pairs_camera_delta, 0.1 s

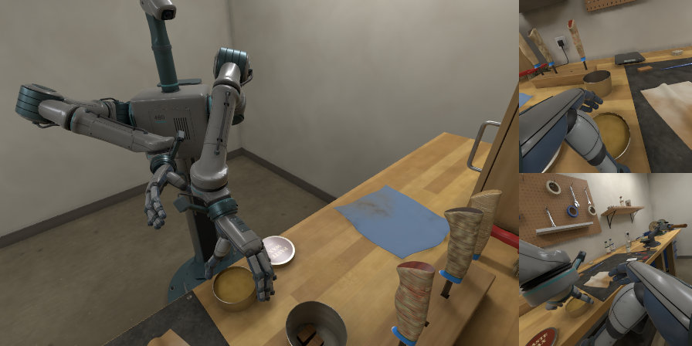R -172 78 626, 74 65 -20, -47 28 -84, 93, tips 15 -18 118, 21 111 114, 4 113 119, -13 113 115, -29 109 93. L -47 219 532, -13 99 6, -87 -14 47, 93, tips 15 16 118, 21 -110 115, 4 -111 120, -13 -112 116, -28 -107 95. Camera 489, -5 -86 -51

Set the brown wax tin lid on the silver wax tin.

R: position x=+0 y=+0 z=+0 thumb thumb_x=+0 thumb_y=+0 thumb_z=+0 index index_x=+0 index_y=+0 index_z=+0 middle middle_x=+0 middle_y=+0 middle_z=-1 ring ring_x=+0 ring_y=+0 ring_z=+0 little little_x=+0 little_y=+0 little_z=+0 | L: position x=+4 y=-26 z=-8 rotation rx=+1.1 ry=+1.4 rz=+0.4 thumb thumb_x=-1 thumb_y=+0 thumb_z=+0 index index_x=+0 index_y=-1 index_z=+0 middle middle_x=+0 middle_y=+0 middle_z=+0 ring ring_x=+0 ring_y=+0 ring_z=+0 little little_x=+0 little_y=+1 little_z=+0
